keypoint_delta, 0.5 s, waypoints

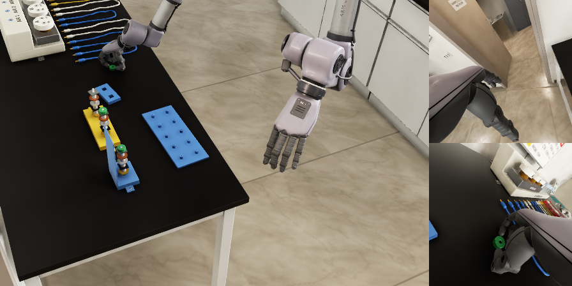R -327 1282 1698, 1 100 0, -86 1 50, 17, tips 15 24 108, 23 68 110, 5 43 74, -11 41 66, -27 38 59. L 205 865 874, 0 100 0, 55 0 84, 96, tips 15 12 123, 26 -105 124, 5 -106 125, -16 -106 122, -40 -102 103. Base. Camera 1285, 4 70 71, 100 -5 0

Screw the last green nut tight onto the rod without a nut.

R500503500495499503505499498t501503499i499491498m500500498r500500498l500500498 L500500500 B500500500
